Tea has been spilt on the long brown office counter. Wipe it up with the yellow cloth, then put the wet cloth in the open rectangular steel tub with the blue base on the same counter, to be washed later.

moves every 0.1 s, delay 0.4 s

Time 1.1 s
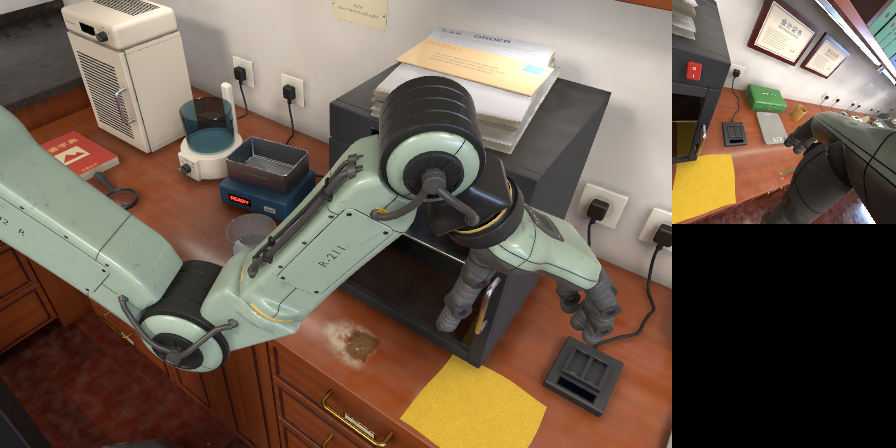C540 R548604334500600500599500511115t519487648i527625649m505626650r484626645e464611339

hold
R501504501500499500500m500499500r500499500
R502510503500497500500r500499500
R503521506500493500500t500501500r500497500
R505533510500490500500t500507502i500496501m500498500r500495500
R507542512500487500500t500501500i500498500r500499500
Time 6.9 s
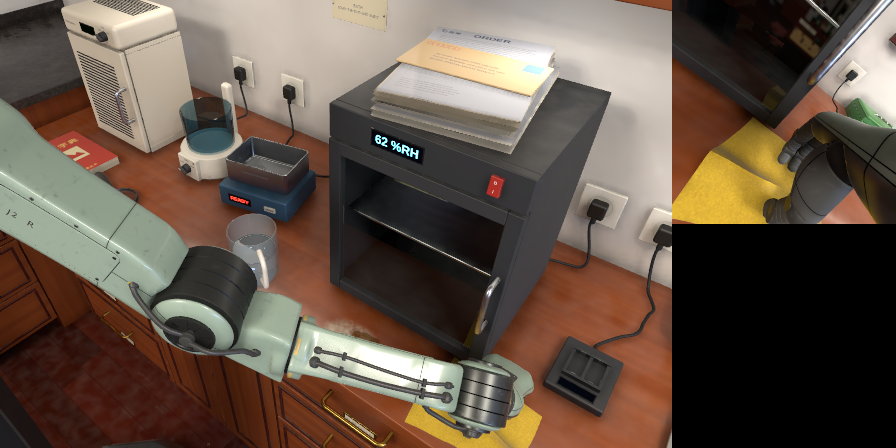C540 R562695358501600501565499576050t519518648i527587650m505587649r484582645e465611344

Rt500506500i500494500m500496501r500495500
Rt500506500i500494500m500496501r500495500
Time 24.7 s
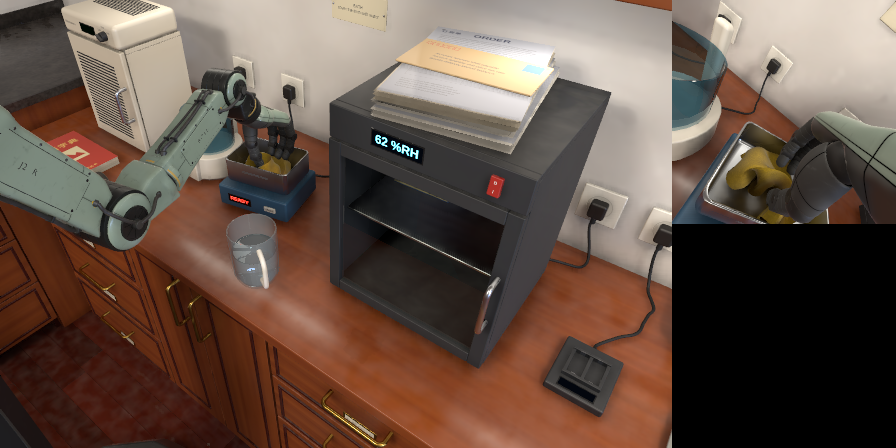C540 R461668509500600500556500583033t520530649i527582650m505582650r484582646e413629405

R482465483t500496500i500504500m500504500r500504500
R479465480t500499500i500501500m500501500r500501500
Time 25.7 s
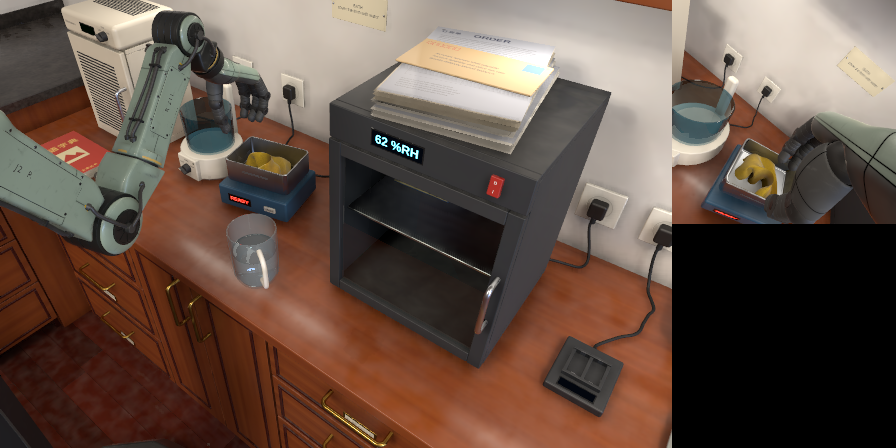C540 R448637497500600501556499583049t519522649i527591650m505591650r484591646e410631404

hold
hold
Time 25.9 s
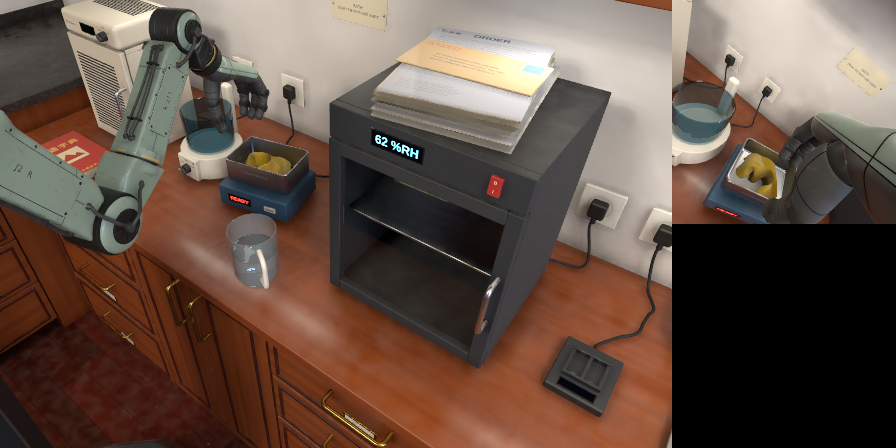C540 R448636496500600501556499583062t519516649i527597650m505597650r484597646e410630404

hold
hold
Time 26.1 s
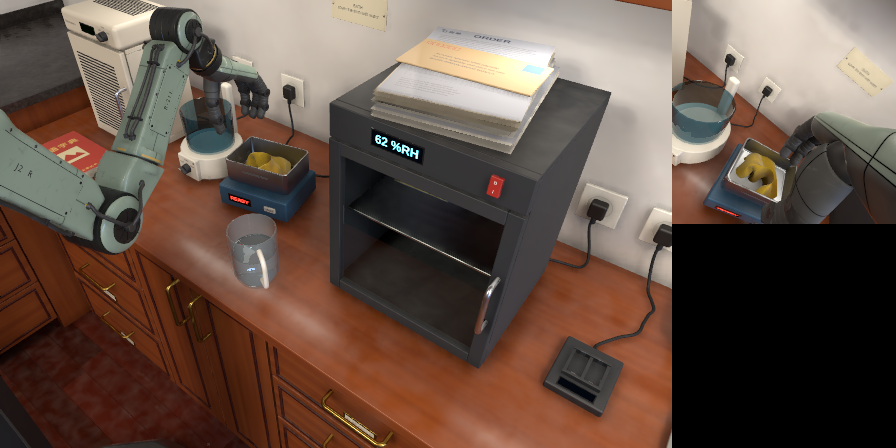C540 R448636496500600500556500583069t519512649i527601650m505601650r484601646e410630404

hold
hold
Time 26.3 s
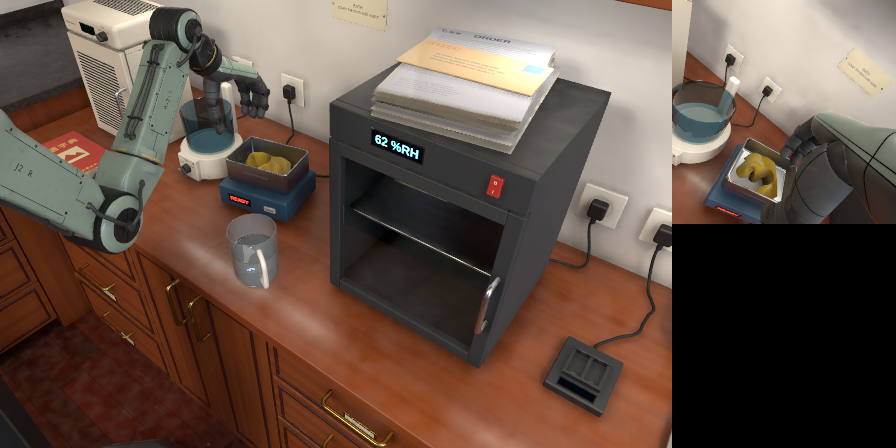C540 R448636496500600500556500583070t519512649i527601650m505601650r484601646e410630404

hold
hold
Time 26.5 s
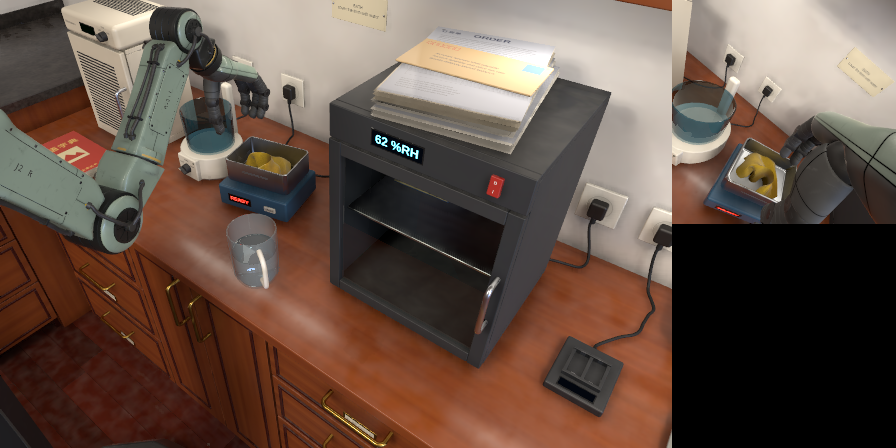C540 R448636496500600500556500583070t519512649i527601650m505601650r484601646e410630404

hold
hold
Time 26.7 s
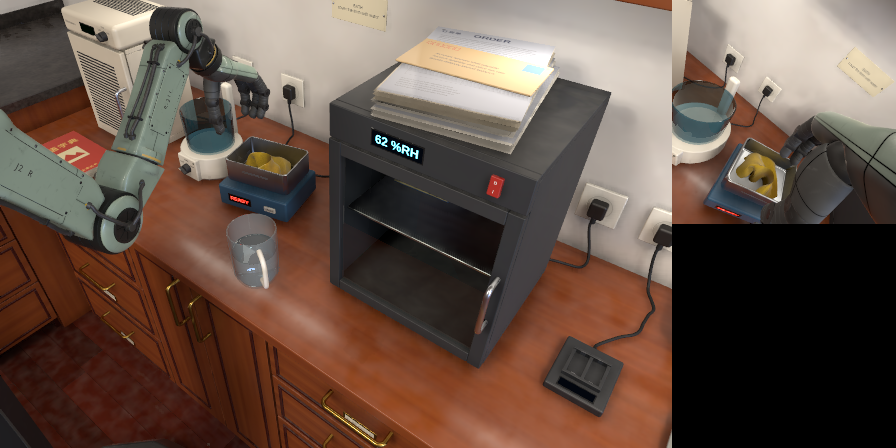C540 R448636496500600500556500583070t519512649i527601650m505601650r484601646e410630404

hold
hold
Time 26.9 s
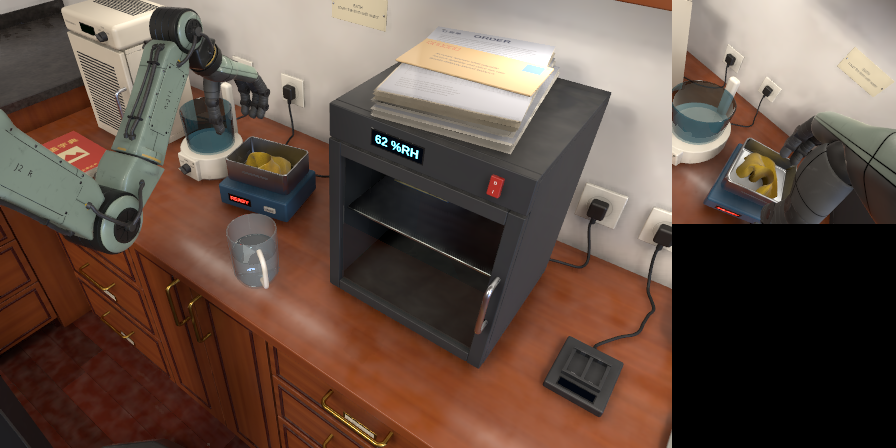C540 R448636496500600500556500583070t519512649i527601650m505601650r484601646e410630404

hold
hold
